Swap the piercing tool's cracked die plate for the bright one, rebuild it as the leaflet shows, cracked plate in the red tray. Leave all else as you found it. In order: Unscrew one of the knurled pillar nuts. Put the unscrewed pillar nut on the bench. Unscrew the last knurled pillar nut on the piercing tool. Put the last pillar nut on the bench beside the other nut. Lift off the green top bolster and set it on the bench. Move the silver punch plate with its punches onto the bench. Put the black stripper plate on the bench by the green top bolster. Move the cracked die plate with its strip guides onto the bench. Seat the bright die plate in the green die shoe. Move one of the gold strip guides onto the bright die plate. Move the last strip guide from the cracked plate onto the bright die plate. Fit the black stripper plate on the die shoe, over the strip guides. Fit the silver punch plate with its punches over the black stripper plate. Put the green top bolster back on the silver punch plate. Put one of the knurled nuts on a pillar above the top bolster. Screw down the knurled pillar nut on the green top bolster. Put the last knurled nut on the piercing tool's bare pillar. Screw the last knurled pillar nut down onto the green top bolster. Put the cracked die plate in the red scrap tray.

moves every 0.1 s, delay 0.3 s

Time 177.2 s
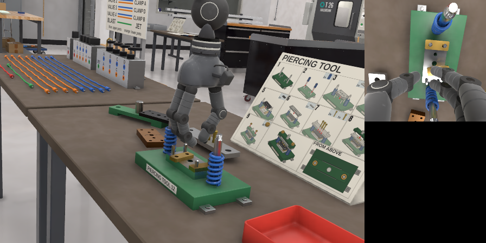C516 R515566465500600500416500445021t500478676i515521678m485521678e471442371

R494498496t500491500i500510500m500510500
R494498497t500497500i500504500m500504500
R494498497t500490500i500510500m500510500
R494498497t500496500i500503500m500503500
R494498497t500489500i500511500m500511500
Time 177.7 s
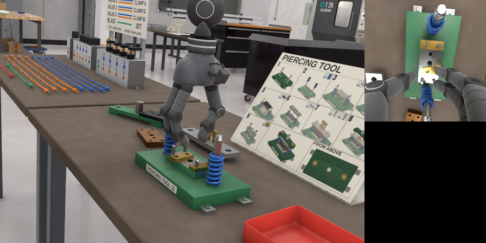C516 R513566463500600500416500445039t500468677i515530678m485530678e470442369

R494498497t500492500
hold
hold
hold
hold
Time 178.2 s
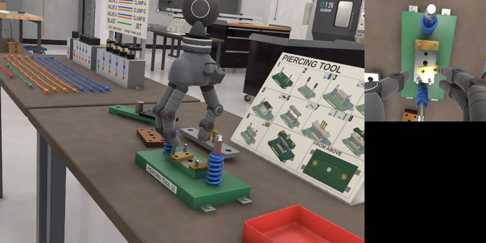C516 R510566461500600500416500445062t500457677i515541678m485541678e470442366

R498509499500492500500t500496500i500504500m500504500
R498518499500485500500
R498521499500487500500t500496500i500504500m500504500e507518501
R498517501500491500500t500499500i500501500m500501500e509524498
R499512501t500501500
R500508501500500500500t500504500i500496500m500496500
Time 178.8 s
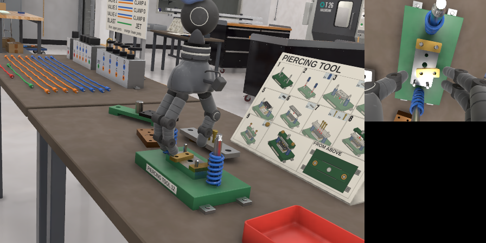C516 R510571461500600500424500435071t500452677i515546678m485546678e470443367

R500503502500505500500t500503500i500498500m500498500
R500500502500509500500t500503500i500497500m500497500
R501498502500513500500i500499500m500499500
R502498502500514500500t500504500i500496500m500496500
R501498502500510500500t500508499i500494499m500494499
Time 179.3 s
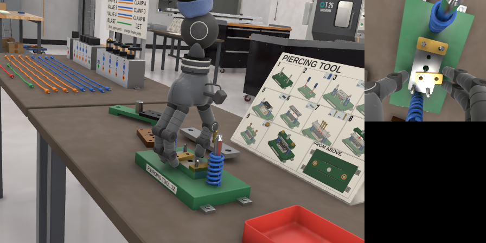C516 R511576461499600500425499434068t500454677i515544678m485545678e473450366

Rt500509498i500493499m500492499
Rt500509498i500492499m500492499
Rt500497501i500501501m500501501
Rt500494502
Rt500499501i500500501m500500501
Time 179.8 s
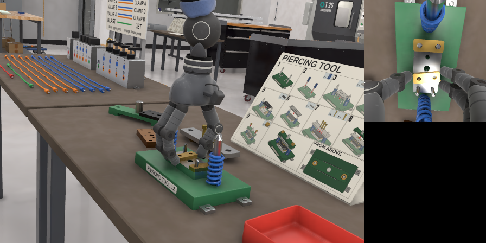C516 R512576462499600500415499447053t500463675i515539677m485539677e474452366

Rt500505499i500496499m500496499
Rm500496499
Rt500501500i500499500m500499500
Rt500501500i500497500m500498500
Rt500502500
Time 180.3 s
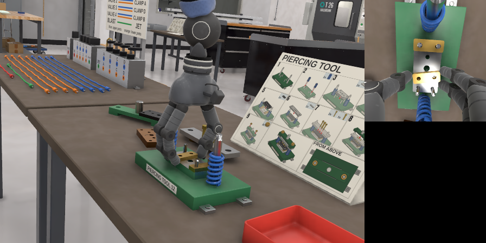C516 R511576462499600500415499447053t500463676i515538678m485538678e474452366

R499499501500502499500t500503500m500497500
R499498501500508499500i500496500m500497500
R499497501500514500500i500497500
R499497501500512500500t500501500i500499500m500499500
Rt500499500i500501500m500501500
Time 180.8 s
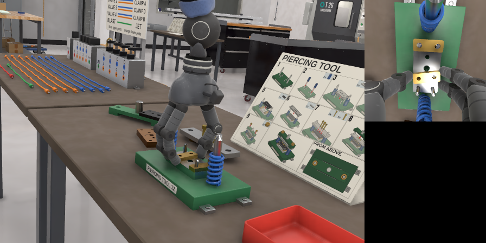C516 R512576462500600500414500449052t500464676i515538678m485538678e474452366

Rt500497500i500503500m500502500
Rt500496500i500504500m500503500
Rt500495500i500505500m500504500
R498499500t500495500i500503500m500505500
Rt500496500
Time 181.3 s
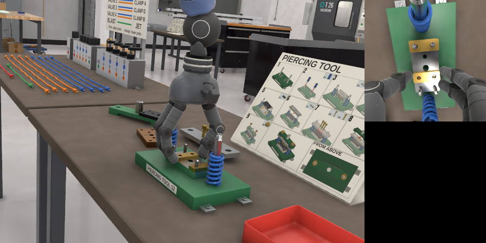C516 R512576462500600500408500460055t500462677i515539679m485539678e474453366

Rm500501500
hold
R499499500500499500500
R498499500500492500500
R498500500500485500500e499496502
R498500500500488500500
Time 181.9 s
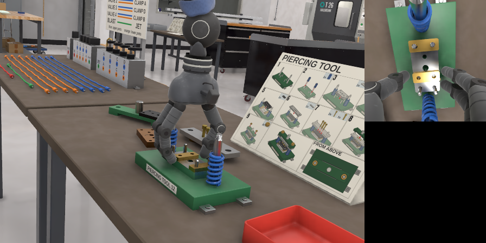C516 R512576462500600500408500460065t500456677i515543679m485544678e474453366

hold
hold
R499497501500499500500
Rt500504500i500495500m500496500
R499498501500499499500t500505500m500489500
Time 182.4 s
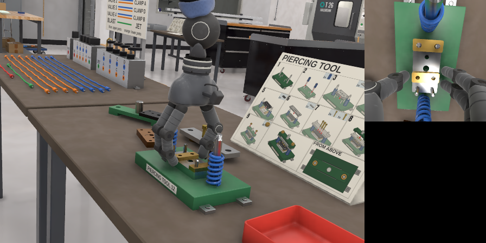C516 R511576462499600500415499447065t500456677i515543679m485543678e474451366

Rt500505500i500494500
Rt500505500i500494500m500495500
Rt500505500i500499500m500501500
R499498501t500501500i500498499m500498499
Rt500503499i500496499m500494499
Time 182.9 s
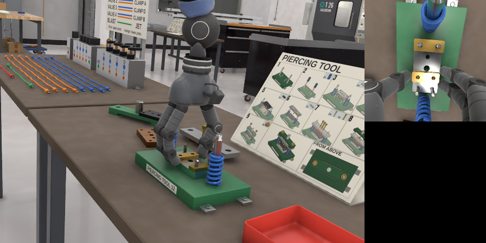C516 R511576462500600500416500446055t500460677i515539679m485537678e473451366

Rt500506498i500492498m500490498
Rt500508498i500492498
Rt500508498i500492498m500490498
hold
hold
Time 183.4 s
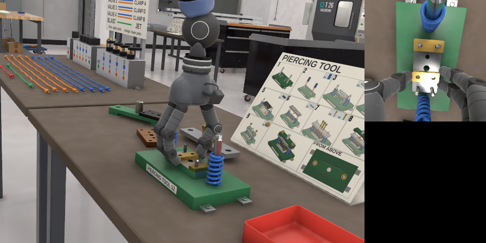C516 R511576462500600500416500446051t500463676i515537678m485536678e473451367

R499492501i500493499
R499485501
R498481501
R496483502
R493488507
R491492512
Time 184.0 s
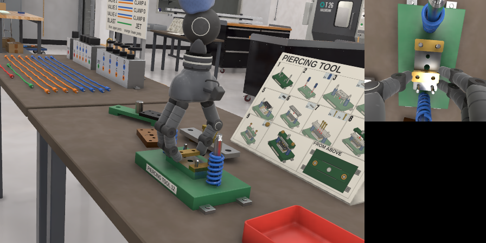C516 R512574462500600500416500446050t500463676i515536678m485535678e473450366

R490496514
R490498513
R493498508500501500500
R496498503
hold
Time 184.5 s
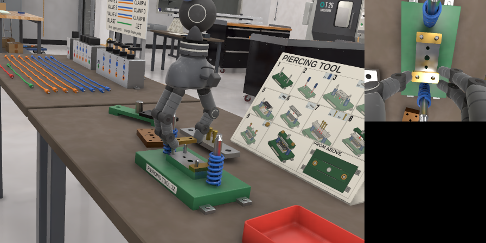C516 R509569466500600500416500446050t500463676i515535678m485535678e473447369

hold
hold
R498501501
R498503500
R498504500
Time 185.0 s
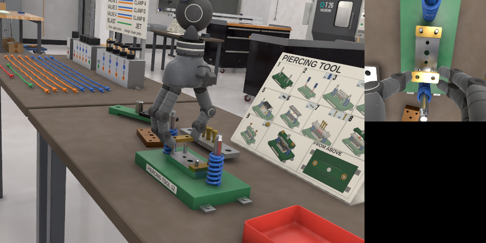C516 R507569468500600500415500447050t500463676i515535678m485535678e473447370

R498504500500499500500
R498504500
R498505500
R499504501
R499504501
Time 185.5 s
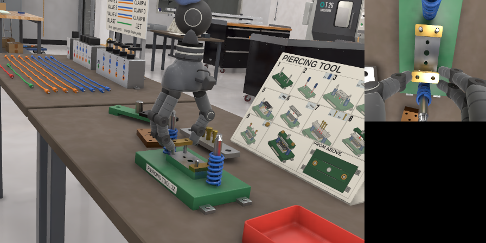C516 R507571468500600500416500446050t500463676i515535678m485535678e473449370

R499504500
R498504500e501503502
R498504500e501502502
R499504501
R499503501
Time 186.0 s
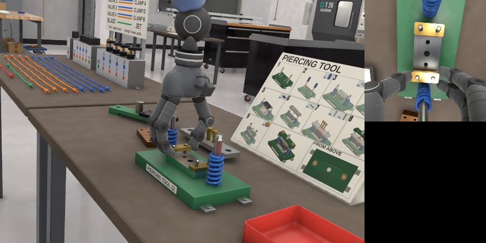C516 R507574468500600500416500446050t500462676i515535678m485535678e474451370

hold
hold
Rt500507499i500496500m500494499
Rt500503500i500498500m500498500
Rt500499500i500501500m500501500
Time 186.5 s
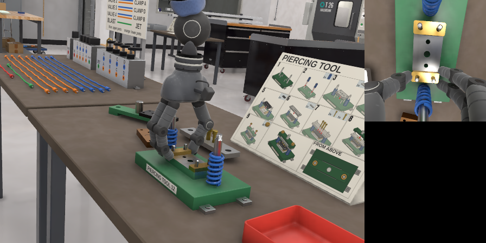C516 R507576468500600500416500446050t500462676i515535678m485535678e474451371

R499499500t500498500i500502500m500502500
Rt500497500i500503500m500503500
Rt500496500i500504500m500504500
Rt500495500i500506500m500506500
hold
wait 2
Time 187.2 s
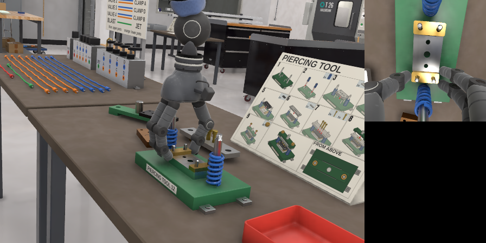C516 R507576468500600500416500446057t500459676i515539678m485538678e474451371

R498497501
R497486502500499500500
R495474505500497500500
R490467513500496500500
R485468521500495500500t500499500m500501500
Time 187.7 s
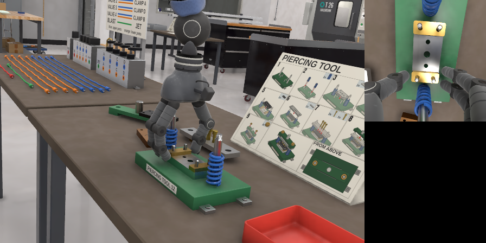C516 R507576468500600500416500446065t500455676i515543678m485543678e474451371

R479475533500494500500e497486527
R475484542500494500500e498489536
R473494549499494500500
R475500551500493500500i500501500
R478504551500493500500
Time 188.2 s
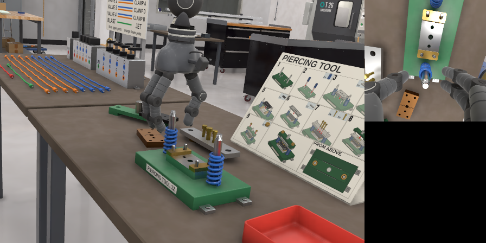C516 R501562479500600500421500439066t500455676i515543678m485544678e472443376

R480504552500493500500e498503550
R482504554500493500500
R485505555501494500500
R489506556501494500500
R492505556501493500500t500499500i500501500m500501500
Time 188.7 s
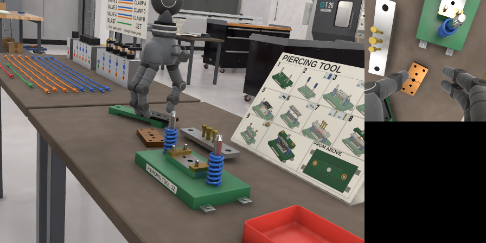C516 R491563506500600499429499430067t500455676i515544678m485544678e472442401

R495504556501493499500e487508555
R497504556501493499500e484508555
R500504556501494499500
R503505554501494499500
R505504545501495499500
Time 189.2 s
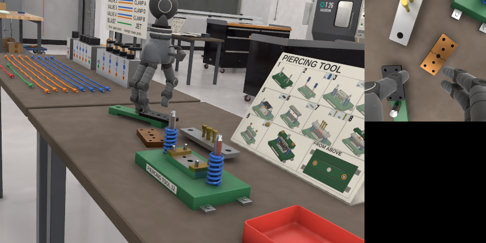C516 R488566535499600499438499422068t500454676i515544678m485544678e468446429

R504503536501496499500
R503500520
R501499507501499499500
hold
hold
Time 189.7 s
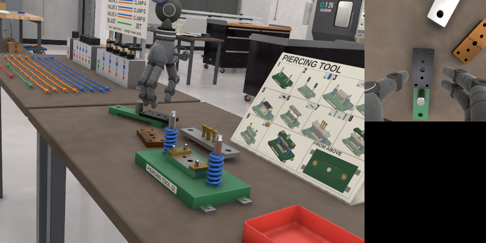C516 R490569558499600500445499416068t500454676i515544678m485544678e460451455

hold
hold
hold
R498500500
hold
hold
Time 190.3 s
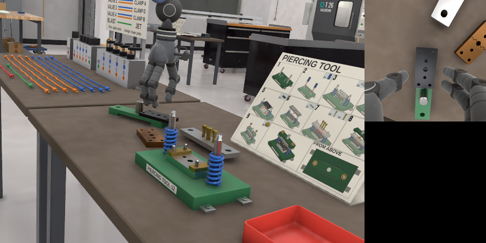C516 R491569559500600500446500416068t500454676i515544678m485544678e459451456

hold
R499508500
R500517500
R500524500
R500522501
R499519501500501500500
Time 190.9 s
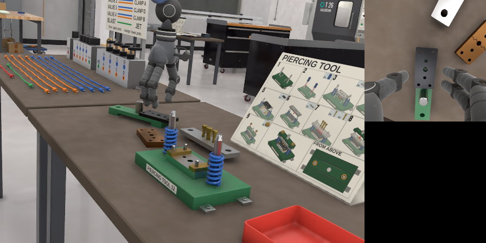C516 R491570559500600501446500416068t500454676i515544678m485544678e460452456

R498514501
R498507500
hold
hold
Rt500504500i500496500m500496500
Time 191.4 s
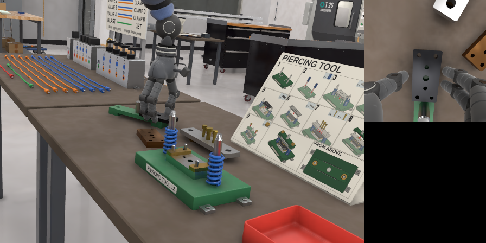C516 R491581559499600500445500416068t500454676i515544678m485544678e461460458

Rt500512500i500488500m500488500
Rm500488500
Rt500502500i500498500m500498500
Rt500510497i500493498m500492498
Rt500521494i500484496m500484496
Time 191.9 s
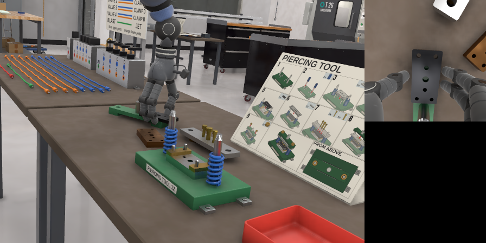C516 R491582559500600500445500416061t500458676i515541678m485541678e462460457

Rt500529491i500478494m500478494
Rt500527491
Rt500529491i500476494m500476494
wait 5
R498497500
hold
hold
hold
R499485500
R500472499500501500500
R501457494500503499500
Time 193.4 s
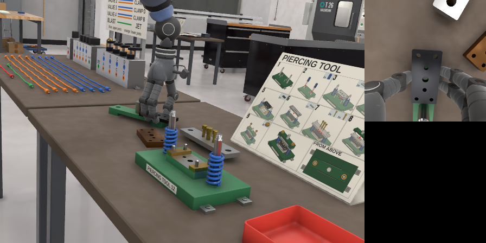C516 R491582559500600500445500416050t500464676i515536678m485536678e462460457

R502450486499505500500e496472489
R505449477499505500500e499470480
R507455469500505500500e504474472
R509465460500505500500e509479464
R512471453500505501500
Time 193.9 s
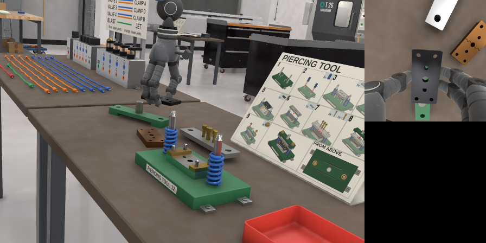C516 R492565555500600500441500419050t500464676i515536678m485536678e461450453

R513478447499505501500
R513485445499505501500
R512490445499505500500
R513493444499506500500e511497451
R513495444499505500500e509498452
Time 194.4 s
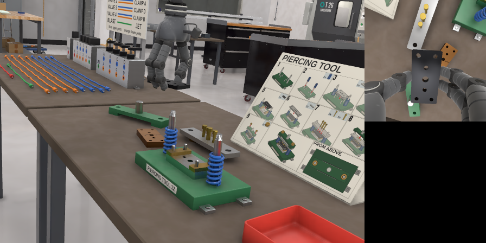C516 R498550532500600500434500425050t500464676i515536678m485536678e465438430

R513496444499505501500e507499452
R514495444500505501500e505499452
R514495444500506500500e504500451
R513495444499506500500e502501453
R513496444499505500500e501503455
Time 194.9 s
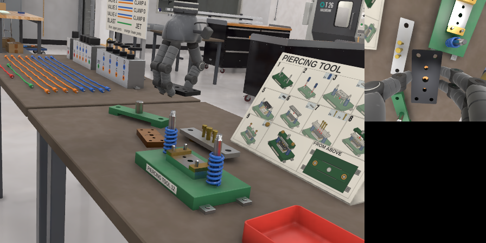C516 R504548502500600500427500431050t500464676i515536678m485536678e469436403

R513497444499505500500e499504454
R513499446499505500500e498505456
R510507455499505500500e500509464
R508516465500504500500e502513473
R504529478500504500500e506519485
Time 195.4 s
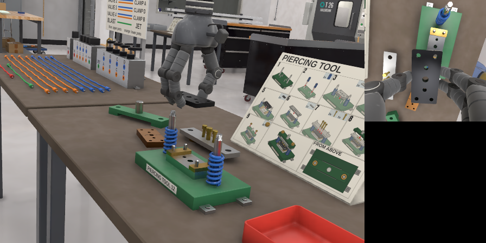C516 R511548472500600500421500439050t500464676i515536678m485536678e469436376

R502536488499504500500e509524494
R500537496499504500500e510523501
R499531500500503500500e508520502
R498516500e505512501
R498503500e502506500
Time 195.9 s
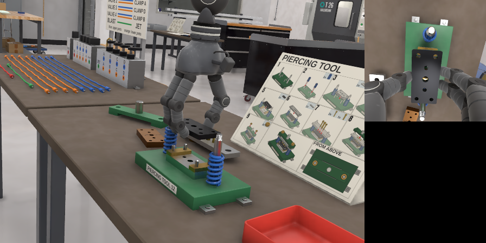C516 R514562458500600500417500445050t500464676i515536678m485536678e469443363

hold
hold
R498498501
R498500501
R498502500500501500500
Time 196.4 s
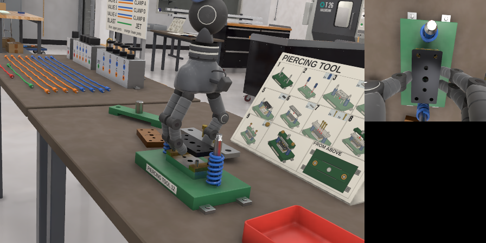C516 R514569458500600500415500447050t500464676i515536678m485536678e471447363

R498502499
R498503500
R498503500
R498503501
R498503501
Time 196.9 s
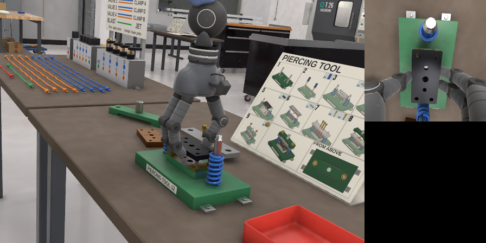C516 R514571457500600500415500447050t500464676i515536678m485536678e472448363

R498503501
R498503500
R498502500
hold
hold
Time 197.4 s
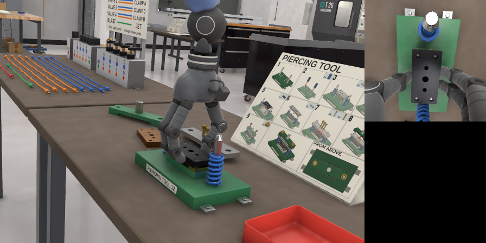C516 R514574457500600500415500447050t500464676i515536678m485536678e472450363

hold
R498499501t500516496i500487497m500487497
Rt500502500i500499500m500499500
Rt500499500i500501500m500501500
Rt500498500i500503500m500503500
Rt500497500i500503500m500504500
Rt500493500i500507500m500507500
R499498500t500492500
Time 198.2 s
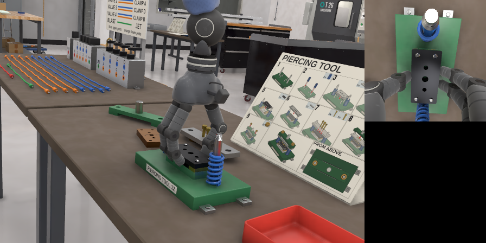C516 R513575458500600500415500447054t500461677i515538678m485538678e473451363

Rt500494500
Rt500498500
hold
R500493502
R502481504
R507473509
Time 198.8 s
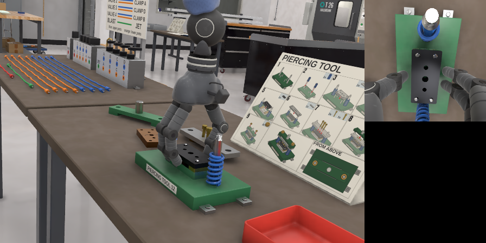C516 R513575458500600500415500447068t500454677i515544678m485544678e473451363

R513472517e499487520
R520479528t500501500e502491534
R526488539e505499547
R526498547i500499500m500499500e506506555
R522503551
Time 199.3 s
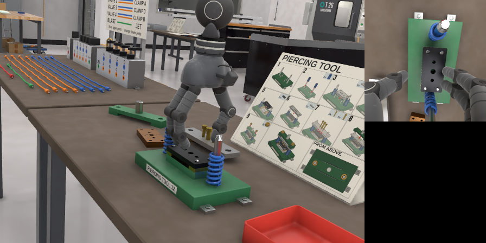C516 R518565462500600500415500447068t500454677i515544678m485544678e472447366

R514506553t500502500m500498500
R507506555t500501500m500499500
R499506555
R493506555
R489506550t500501500i500499500m500499500
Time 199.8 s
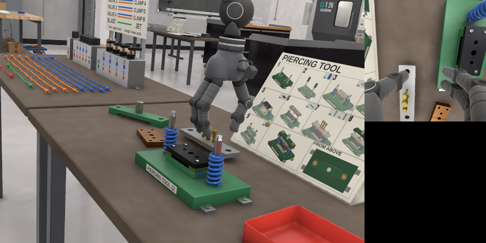C516 R531566487499600500415499447066t500455677i515544678m485543678e475448394

R487504541e494507539
R489502527e496506526
R494500513e498505513
Re500505505
hold
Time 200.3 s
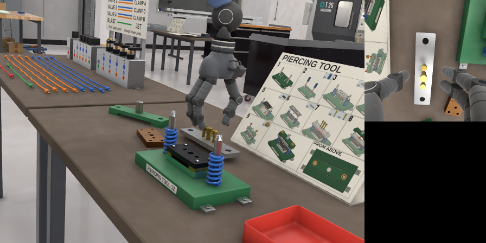C516 R528569512499600499415499447065t500456677i515543678m485543678e474453419

hold
R498509501
R499520500500499500500
R499527499
R500526499
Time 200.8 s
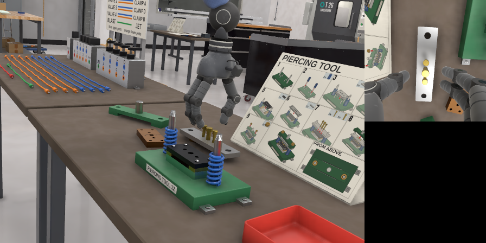C516 R527569514500600500415500447065t500456677i515543678m485543678e473453421

R499522500
R499515500
R498507501
R498502500
hold
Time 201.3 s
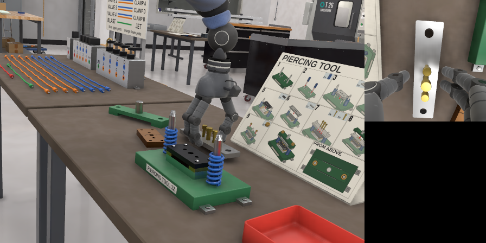C516 R528583514499600500416500446064t500456677i515543678m485543678e475461422

Rt500504500i500496500m500495500
Rt500512500i500488500m500488500
Rt500512500i500488500m500488500
Rt500512500i500488500m500488500
Rt500502499i500498499m500497499
Rt500515495i500489497m500488496
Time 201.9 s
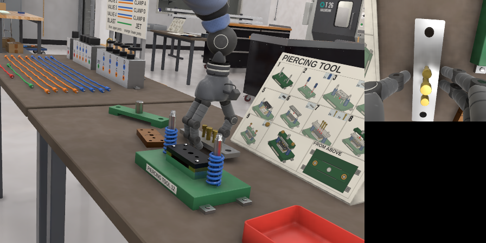C516 R528584514500600500416500446057t500460677i515540678m485539678e476462422

Rt500528489i500478493m500477492
Rt500534485i500473491m500472490
Rt500533486
Rt500535485i500471490m500470490
hold
hold
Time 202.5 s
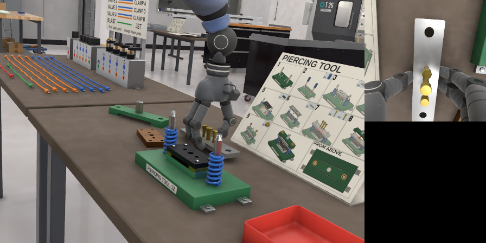C516 R528584514500600500416500446043t500468676i515534678m485533678e476462422

R499489500
R499480500
R498471500
R497464498
R496457491
R494454481
R492457467e498474468
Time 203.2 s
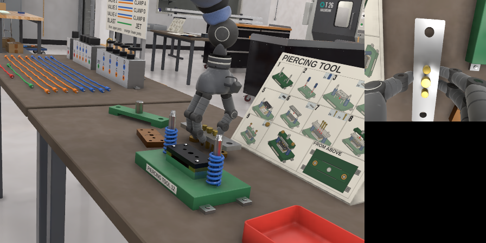C516 R528578513500600500416500446043t500468676i515534678m485533678e475459421

R490463456e499476458
R488469449e500481451
R487472447e499485449
R488474448e497487450
R487474448e494486451
